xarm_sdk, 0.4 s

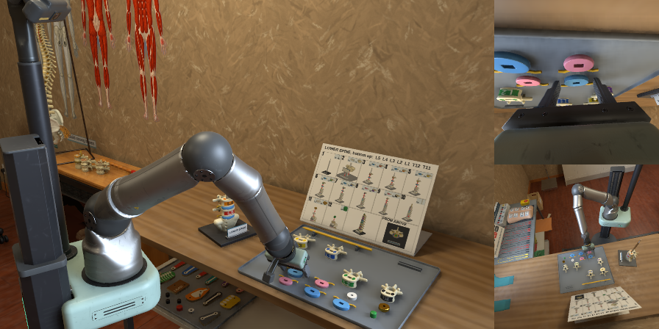R 520 -147 21, 54 29 -79, -48 88 0, 64. Base. Camera -198 -1058 754, 49 81 -33, 85 -52 -1
arm.set_servo_cartesian([520.0, -147.0, 21.0, -179.7, 38.0, -151.5])
arm.set_gripper_position(498)
base.move(0.0, 0.0, 0.0)

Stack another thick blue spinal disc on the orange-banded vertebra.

arm.set_servo_cartesian([520.5, -147.2, 21.3, -179.8, 38.0, -151.5])
arm.set_gripper_position(297)
base.move(0.1, -0.2, 0.0)
